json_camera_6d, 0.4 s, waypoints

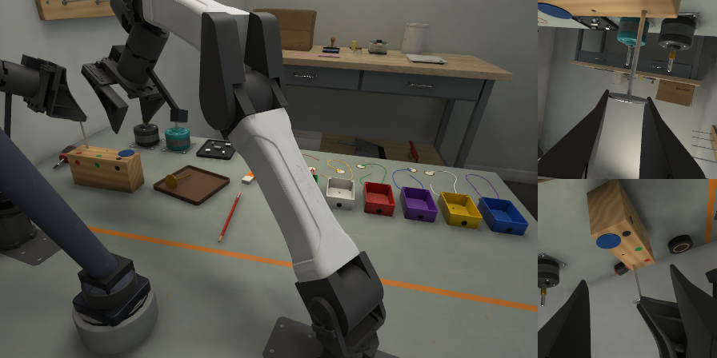R -273 -112 654, -57 58 57, -44 37 -82, 75. L -420 -138 713, 57 6 82, -75 -35 56, 34. Camera 1201, 4 -87 -49
{"right": {"position": [-0.273, -0.112, 0.654], "rotation": [0.691, 0.722, -0.042, -0.439, 0.373, -0.818], "gripper": 0.075}, "left": {"position": [-0.420, -0.138, 0.713], "rotation": [-0.320, 0.935, 0.152, -0.753, -0.349, 0.558], "gripper": 0.034}}

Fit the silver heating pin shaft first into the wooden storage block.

{"right": {"position": [-0.273, -0.112, 0.654], "rotation": [0.691, 0.722, -0.042, -0.439, 0.373, -0.817], "gripper": 0.075}, "left": {"position": [-0.420, -0.125, 0.720], "rotation": [-0.324, 0.933, 0.158, -0.752, -0.356, 0.555], "gripper": 0.024}}
